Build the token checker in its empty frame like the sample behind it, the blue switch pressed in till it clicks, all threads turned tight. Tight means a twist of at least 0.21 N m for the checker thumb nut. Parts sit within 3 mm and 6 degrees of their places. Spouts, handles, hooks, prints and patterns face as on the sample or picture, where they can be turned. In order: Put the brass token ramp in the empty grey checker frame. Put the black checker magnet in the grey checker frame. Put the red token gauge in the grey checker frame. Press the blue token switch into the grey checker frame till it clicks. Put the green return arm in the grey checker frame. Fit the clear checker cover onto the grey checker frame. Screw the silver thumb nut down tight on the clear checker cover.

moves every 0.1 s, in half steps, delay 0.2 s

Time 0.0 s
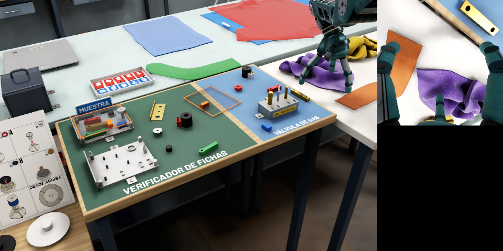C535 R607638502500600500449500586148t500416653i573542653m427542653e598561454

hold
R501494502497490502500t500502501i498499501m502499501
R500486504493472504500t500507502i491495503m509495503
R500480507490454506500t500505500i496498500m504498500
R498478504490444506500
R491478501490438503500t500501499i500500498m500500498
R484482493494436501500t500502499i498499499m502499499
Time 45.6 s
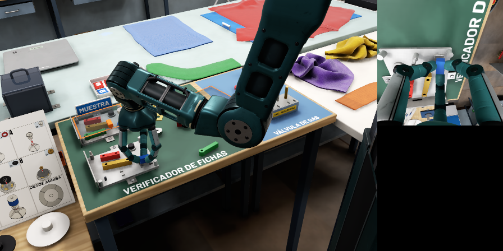C535 R460639414499599484499484401015t500485652i514508652m487508651e520589379

R501504506500498500500
R499502505506500494500
R498504504513500490500
R499506498521502492500i483489489m516491491
R501506497528504500500
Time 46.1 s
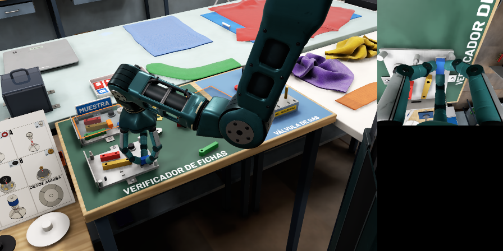C535 R460641415501599486503486401014t500485652i514508652m487508651e520589379

R501504497519504505500
R501502497505502504500
hold
Rt500510495i489492494m511495495
Ri488492493m512494494
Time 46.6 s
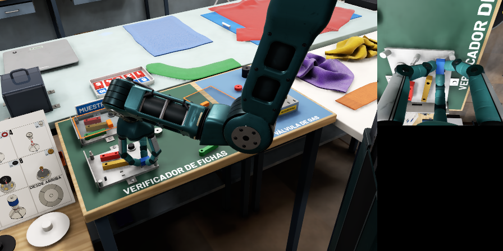C535 R460641414501600501500501400014t500485652i514508651m487508652e522590376

Rt500512494i486491492m514493493
Rt500517491i481488488m519490489
R500506500t500523486i473483480m527485481
R500510500t500524485i472483479m528485480
R500514500i472483479m528485480
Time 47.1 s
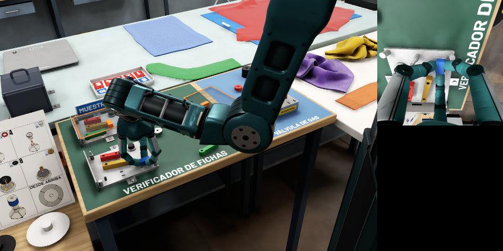C535 R460641414501600500500500400015t500485652i514508651m487508652e522590376

R500516500i473483480m527485481
R500518500i473483480m527485481
hold
Rt500523486m528484479
hold
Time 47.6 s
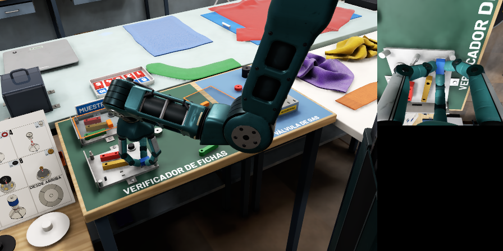C535 R459642414501600501500501400013t500486651i513508650m487507651e521590376

hold
R503520501t500524485i471483479m529483477
R503524501
R503528501
R503532501
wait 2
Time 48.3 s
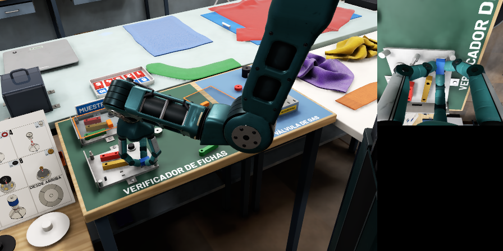C535 R459642414501600501500501400013t500486651i514508650m487507651e521590376

R501526502t500518490i477487486m523487485
R500520500t500506497i492495496m508495496
R500516500t500499500i500500501m499500500
R502510499t500499500i501501500
R502504499t500498500i502501501m499501500
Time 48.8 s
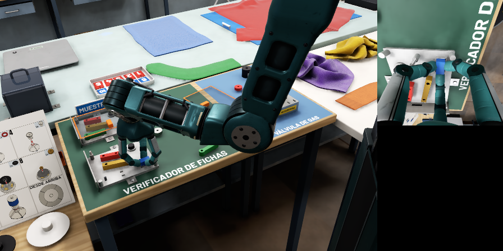C535 R459642414501600501500501400014t500485651i514508650m487507651e521590376

R500500500t500498500i503501501m498501500
R500498500
Rt500499500i503501501
hold
hold
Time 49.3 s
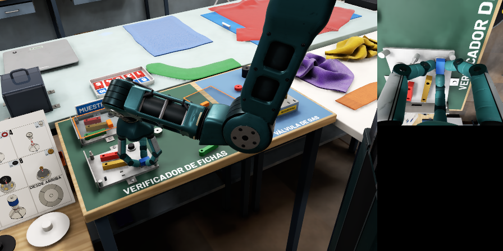C535 R459642414501600500500500400020t500482652i516509650m485509651e521590376

R503480501500502500500t500499500m499500500
R508458502t500497500i501501500m498501500
R532450511500508500500t500496501i502501501m497502501
R562456519500516500500t500496501i503502502m496502501
R593470529500524500500t500497501m496502501
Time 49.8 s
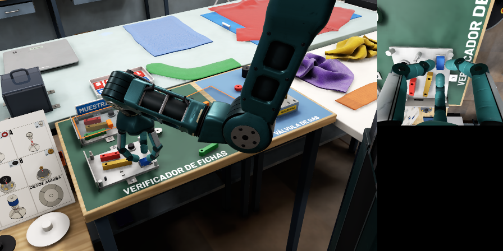C535 R461636414501600500499500400024t500480652i518510650m483510651e522590376

R612484534500528500500t500497500i503502501m496502501
R617496534500528500500
R609502532500526500500t500498500
R595508528500522500500
R579514524500520500500
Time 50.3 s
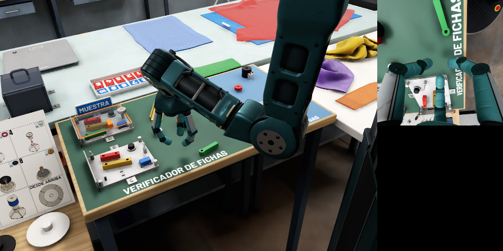C535 R489631423500600500475500403034t500475652i522513652m478513653e537592372

R557524518502516499500
R535532512502510499500
R516524504
hold
hold
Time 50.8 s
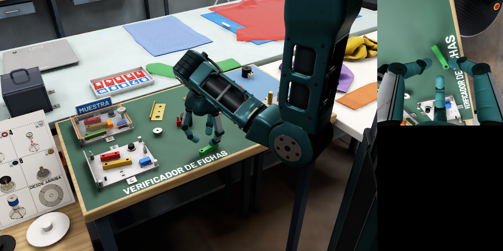C535 R502636428499600500464499407034t500474653i522513652m478513653e543592368

hold
R500512500
R501524502500502500500
R501530502
R500528500t500502500i499499500m501499500
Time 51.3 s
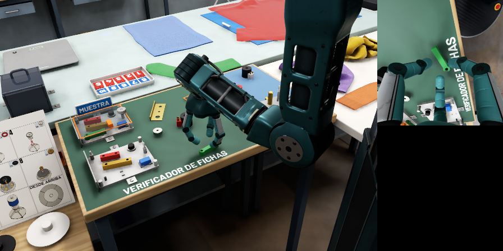C535 R502638428500600500464500407034t500474653i522513652m478513653e543592367

R499522498t500504499i496498499m505497498
R500516500t500502500i499499500m501499500
R500508500
R500504500
hold
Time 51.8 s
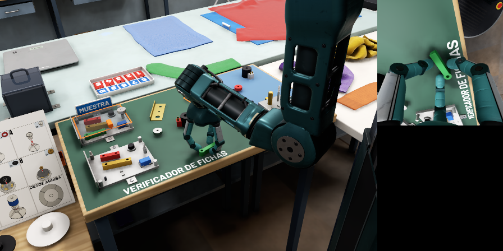C535 R502644428500600500463500407029t500477652i520512652m480511652e544592367

Rt500503500i498499500m502499500
Rt500505500i496498500m505497500
Rt500505500
Rt500505500i496498500m505497500
Rt500505500i496498500m505497500
Rt500505500i496498500m505497500
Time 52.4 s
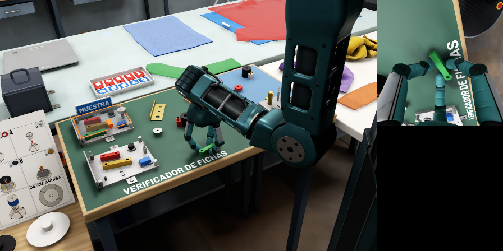C535 R502644428500600500463500407023t500481652i518510652m483510653e544592367

Rt500501500i501500500m505497500
Rm506497500
Ri500500499m506496499
Rt500504498i495497498m505497497
Rt500509496i488493495m510495493
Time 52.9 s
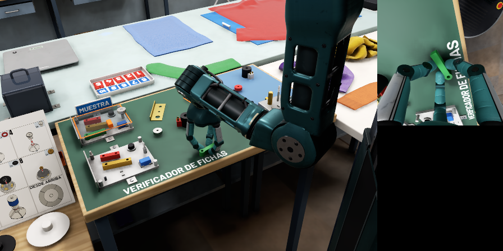C535 R502644428500600500463500407016t500485653i517510653m488507654e544592367

Rt500513494i483490491m514492490
Rt500512494i482489490m515491489
Rt500509495m514492491
hold
hold
